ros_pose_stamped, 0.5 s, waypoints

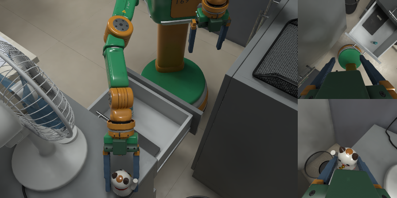R 651 -285 319, 73 -11 -67, -15 -99 0, 59. L 278 16 400, 0 0 -100, 0 -100 0, 80. Camera 844 -235 1000, -55 7 -83, 14 99 -1
right_pose: {position: {x: 0.6507, y: -0.2850, z: 0.3189}, orientation: {x: 0.911, y: -0.070, z: 0.406, w: 0.031}}
right_gripper: {position: 0.0588}
left_pose: {position: {x: 0.2782, y: 0.0161, z: 0.4001}, orientation: {x: -1.000, y: 0.000, z: 0.001, w: 0.001}}
left_gripper: {position: 0.0800}

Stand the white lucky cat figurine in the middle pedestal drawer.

right_pose: {position: {x: 0.6379, y: -0.2827, z: 0.3649}, orientation: {x: 0.911, y: -0.069, z: 0.405, w: 0.031}}
right_gripper: {position: 0.0563}
left_pose: {position: {x: 0.2781, y: 0.0161, z: 0.4001}, orientation: {x: -1.000, y: 0.000, z: 0.001, w: 0.000}}
